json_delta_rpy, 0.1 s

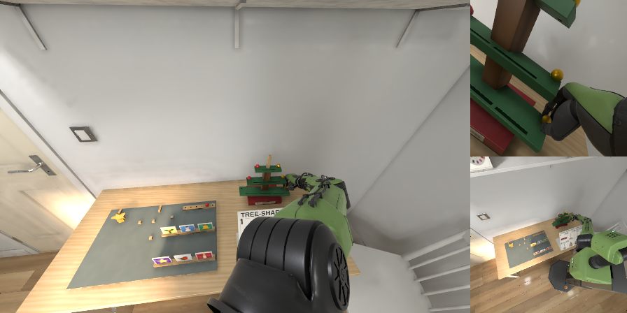R 129 -767 78, 11 -9 -99, 61 -78 14, 11, tips 16 34 124, 24 61 125, 5 58 125, -10 43 55. Base. Head -60 39. Camera 91 -69 813, 39 -68 -62, -87 -50 0

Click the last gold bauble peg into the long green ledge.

{"arm": {"position": {"x": 2.5, "y": -2.3, "z": 1.2}, "rotation": {"roll": -0.2, "pitch": 0.5, "yaw": 0.3}, "grip": 0.00, "thumb": {"thumb_x": -0.5, "thumb_y": -2.0, "thumb_z": 1.0}, "index": {"index_x": 0.1, "index_y": 1.0, "index_z": 0.1}, "middle": {"middle_x": 0.1, "middle_y": 1.1, "middle_z": 0.1}}}
